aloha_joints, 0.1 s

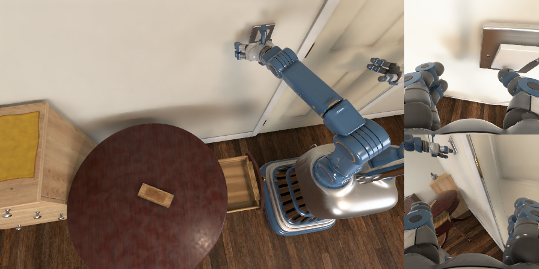R joints 3 7 -19 134 79 73 -32, 392 -113 1056, 39 92 -7, 82 -38 -43, 115, tips 0 -72 116, 15 70 117, -15 70 117. L joints 20 -5 -3 97 1 24 66, 501 449 1182, 83 16 -54, 19 -98 0, 75, tips 0 50 116, 16 -48 118, -15 -49 117. Torso joints 70. Camera -98 735 1890, 36 -6 -93, -16 -99 0
[0.350, -0.084, -0.045, 1.692, 0.014, 0.426, 1.160, 0.66, 0.000, 0.050, 0.116, 0.016, -0.048, 0.118, -0.015, -0.049, 0.117, 0.049, 0.128, -0.334, 2.337, 1.383, 1.271, -0.551, 1.00, 0.000, -0.072, 0.116, 0.015, 0.070, 0.117, -0.015, 0.070, 0.117, 0.070]

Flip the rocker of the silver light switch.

[0.351, -0.064, -0.037, 1.675, -0.002, 0.421, 1.180, 0.67, 0.000, 0.050, 0.116, 0.016, -0.048, 0.118, -0.015, -0.049, 0.117, 0.049, 0.133, -0.334, 2.333, 1.384, 1.271, -0.550, 1.00, 0.000, -0.072, 0.116, 0.015, 0.070, 0.117, -0.015, 0.070, 0.117, 0.070]
